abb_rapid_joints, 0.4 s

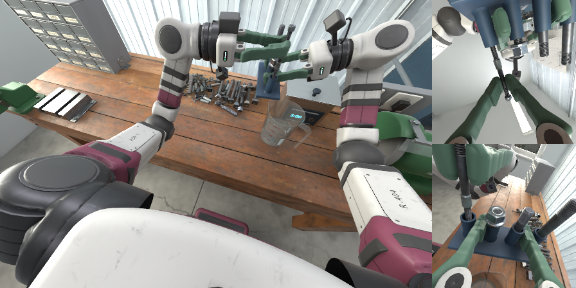R joints 59 18 68 -90 97 -55, 500 -7 279, -9 93 -36, 99 10 0, 53. L joints 48 18 104 -91 70 153, 445 -7 359, 20 -98 0, 98 20 0, 6. Torso joints 733. Camera 117 20 505, 48 15 -86, 30 -95 0
T_ROB_R: MoveAbsJ [58.7,17.5,68.0,-89.7,96.8,-55.4], vmax, fine, tool0;
T_ROB_R: g_MoveTo 53.0;
T_ROB_L: MoveAbsJ [47.6,18.0,103.8,-91.5,69.5,153.4], vmax, fine, tool0;
T_ROB_L: g_MoveTo 6.0;
Set_torso [732.6];

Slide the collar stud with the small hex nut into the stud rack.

T_ROB_R: MoveAbsJ [58.6,17.7,68.6,-89.4,96.8,-54.9], vmax, fine, tool0;
T_ROB_R: g_MoveTo 43.7;
T_ROB_L: MoveAbsJ [42.8,16.0,104.8,-92.0,70.0,149.2], vmax, fine, tool0;
T_ROB_L: g_MoveTo 0.0;
